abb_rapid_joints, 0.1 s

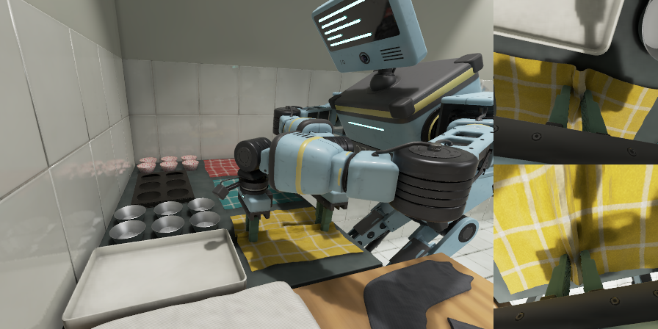R joints 120 -14 -96 83 87 -85 93, 386 167 14, 1 0 -100, 8 -100 0, 16. L joints 116 32 -88 85 -96 88 -123, 585 179 13, 0 0 -100, 8 -100 0, 17. Torso joints 319. Base. Camera 704 669 357, -19 -93 -30, -98 20 3
T_ROB_R: MoveAbsJ [119.5,-14.3,-95.7,82.6,86.9,-84.8,92.8], vmax, fine, tool0;
T_ROB_R: g_MoveTo 16.0;
T_ROB_L: MoveAbsJ [115.7,32.2,-87.8,84.6,-96.0,87.7,-123.2], vmax, fine, tool0;
T_ROB_L: g_MoveTo 16.7;
Set_torso [319.0];
Set_base [0.0,0.0,0.0];

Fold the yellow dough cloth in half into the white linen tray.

T_ROB_R: MoveAbsJ [119.4,-14.4,-95.8,82.5,86.8,-84.7,92.8], vmax, fine, tool0;
T_ROB_R: g_MoveTo 15.1;
T_ROB_L: MoveAbsJ [115.4,32.3,-87.9,84.5,-96.1,87.5,-123.3], vmax, fine, tool0;
T_ROB_L: g_MoveTo 15.7;
Set_base [-0.2,0.1,0.0];
